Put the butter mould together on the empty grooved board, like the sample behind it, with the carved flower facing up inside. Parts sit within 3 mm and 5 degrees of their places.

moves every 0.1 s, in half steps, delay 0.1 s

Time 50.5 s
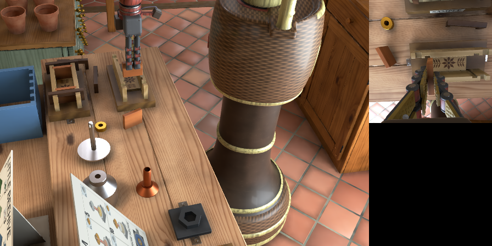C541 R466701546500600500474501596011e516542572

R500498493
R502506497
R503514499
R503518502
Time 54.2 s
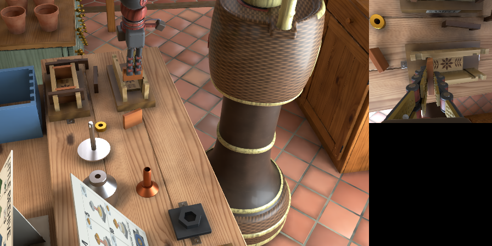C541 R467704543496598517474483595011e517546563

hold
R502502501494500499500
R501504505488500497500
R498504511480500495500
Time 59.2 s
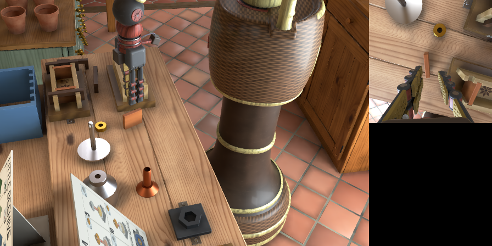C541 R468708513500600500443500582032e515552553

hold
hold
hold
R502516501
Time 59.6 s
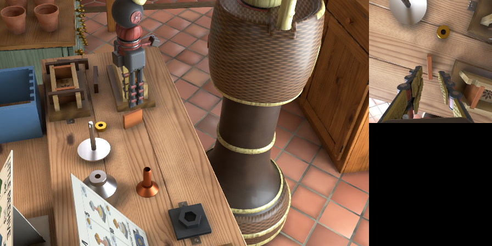C541 R468708512501600500442501581032e515553552

R502536501
R502558501500498500500
R500562500
R503554502
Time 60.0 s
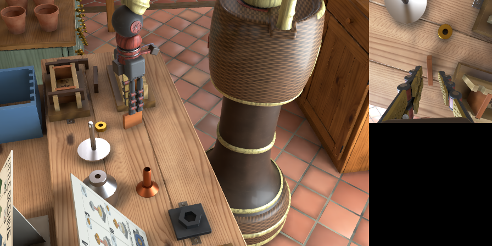C541 R468719511501600500441501581032e511560548

R503536502
R503516502
hold
hold
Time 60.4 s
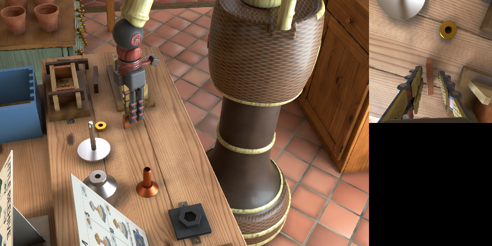C541 R468724511501600500441501581032e509564547

hold
R503498502500500500468
hold
hold
R501494503
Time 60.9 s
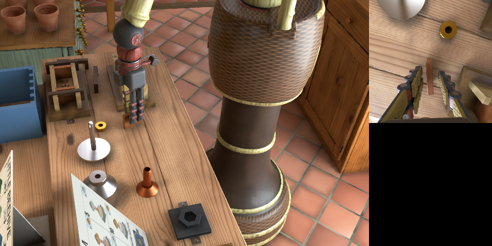C541 R468724511501600500441501581032e509564547

hold
hold
hold
hold
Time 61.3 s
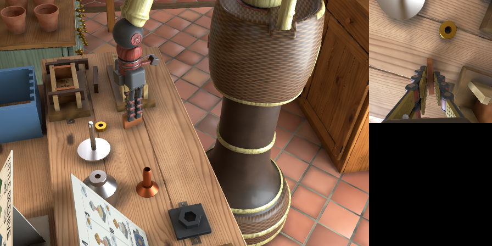C541 R468724512501600500441501581012e509564547

hold
hold
R503492502
R502470504499504502500
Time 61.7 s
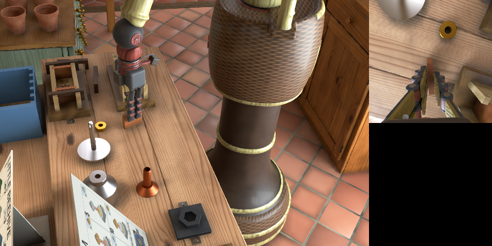C541 R468724512501600500441501581011e509564547

R501442510499506502500
R496418530500510500500
R494412553501512498500
R489422573501514498500
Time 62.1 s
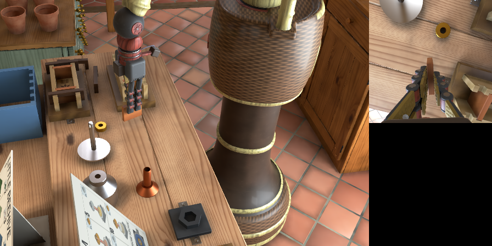C541 R468715514500600499444501583011e513556551

R487436588500516500500
R486452599500516500500
R485462603503514499500
R483472606503514499500
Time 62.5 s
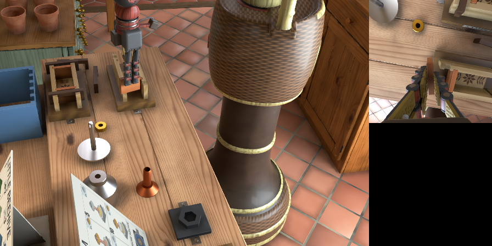C541 R465701530500600498453502588011e516545564

R483478606503516499500
R482484608502516501500
R484490609502514501500
R482498608502514501500
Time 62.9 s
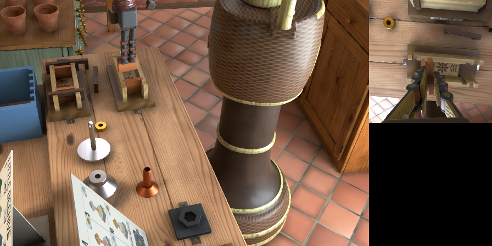C541 R461697552500600499463501593011e516540577

R485506600502514501500
R487516576502512501500
R495520548
R498514522
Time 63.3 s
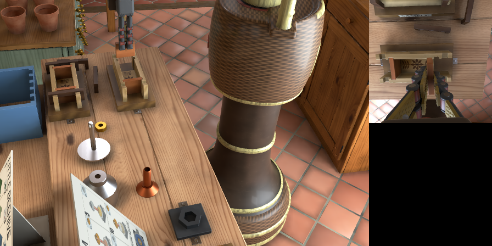C541 R458699572500600498472502596011e512541587

R500504507502502501500
hold
hold
R502506504500498500500
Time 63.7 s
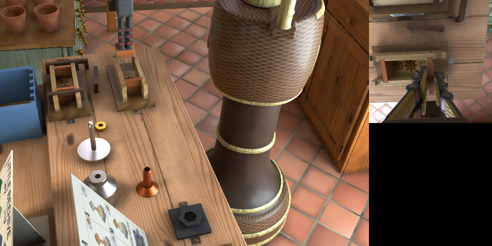C541 R457701574500600500473500596011e512541587

R502516504501498498500
R503520502
R502516501
R502508501
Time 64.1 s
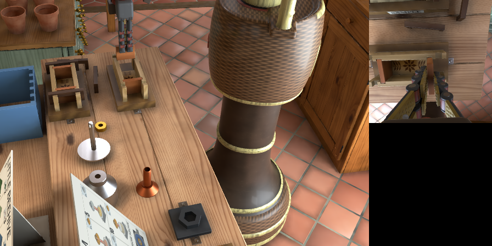C541 R458704574501600500473500596011e510543587

R503502502
hold
hold
R503512502
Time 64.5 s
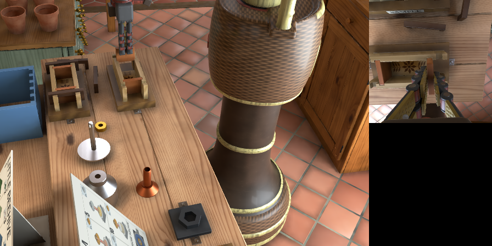C541 R458705574501600500473500596011e509544586

R501530503
R501542503
R501540503502500501500
R502532504
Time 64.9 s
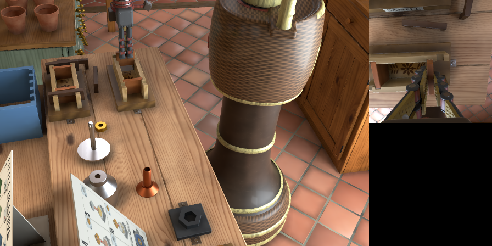C541 R457712574501600500473500596011e504550585

R502522504
R502514504
R502510504497500501500
R501506503
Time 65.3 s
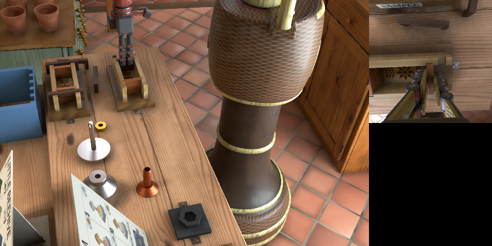C541 R458716574501600501473500596011e502552584

hold
hold
R501500503500500500540
R501498503500500500540
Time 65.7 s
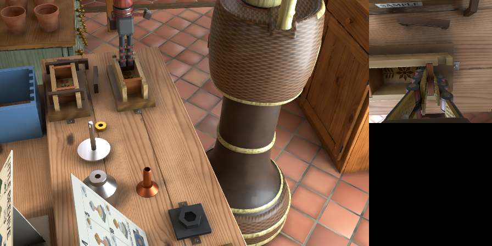C541 R458717574501600500473501596011e502553585

R501498503500500500540
R501498503500500500540
R503496502500500500540
R504492500499500502540
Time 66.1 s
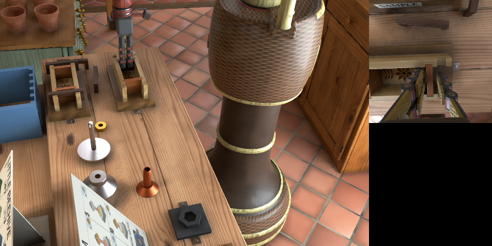C541 R457717574501600500473501596031e502553585

R504474500499500502540
R502456501500500500540
R494448499500502500540
R484456495500504500540
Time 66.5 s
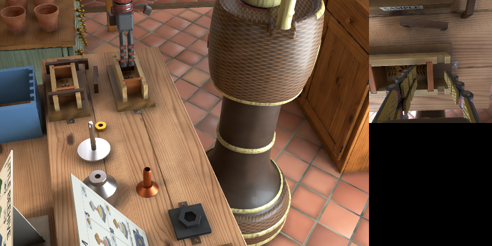C541 R457711574501600499473501596067e505548586

R457470486500506500540
R433484476500510500540
R413502467500512500540
R411512466500512500532
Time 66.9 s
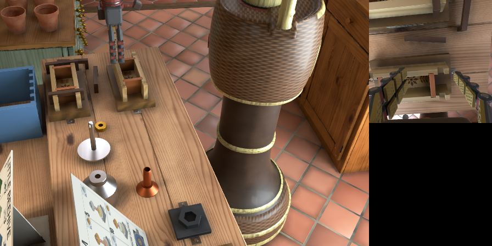C541 R447707570501600499478501598098e504548585

R424514471499510502500
R445510479499508502500
R471504490
hold
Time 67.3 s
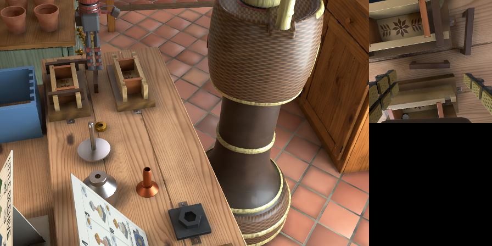C541 R432711564501600500485501599126e495556581

hold
hold
R502520501
R502546501
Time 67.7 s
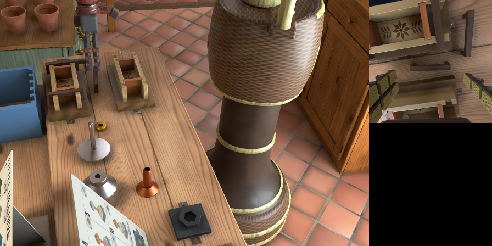C541 R432711564501600499485501599126e494557581

R503570502
R502576501
R505566503
R503546502
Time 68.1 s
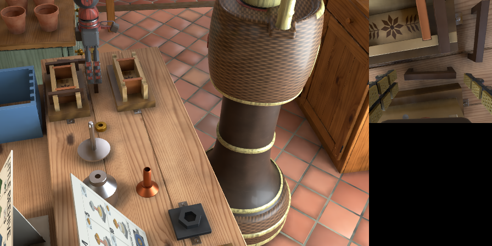C541 R432726564501600500485501599125e489566580

R502520501
hold
hold
hold
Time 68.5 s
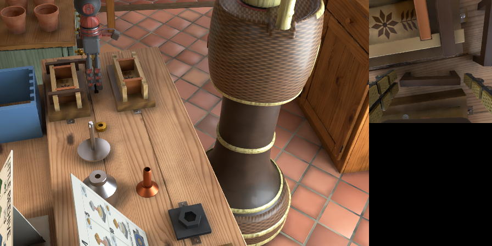C541 R432730564501600499485501599126e487571579

R503498502500500500470
hold
hold
hold
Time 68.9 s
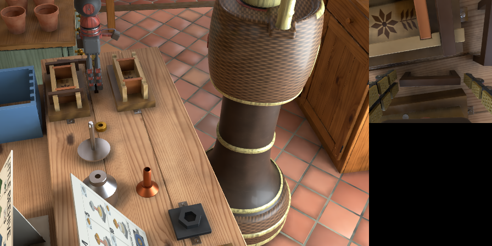C541 R432730564501600499485501599122e487571579

hold
hold
hold
hold
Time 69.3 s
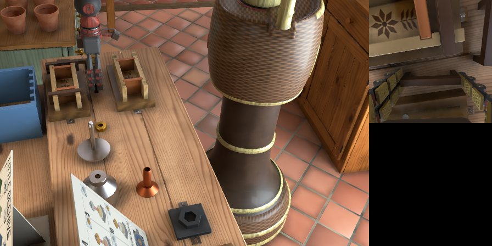C541 R432730564501600499485501599107e487571579

R502490501
R502466501
R502436501500502500500
R502418504500512500500
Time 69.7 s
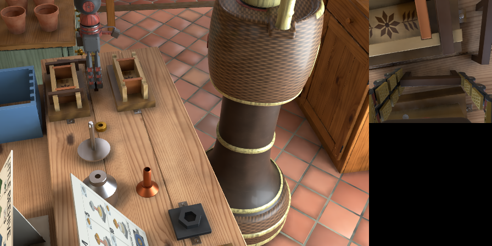C541 R432727564501600499485501599107e488570579

R505418503500522500500
R505426503500532500500
R503436502500536500500
R506442506501540498500
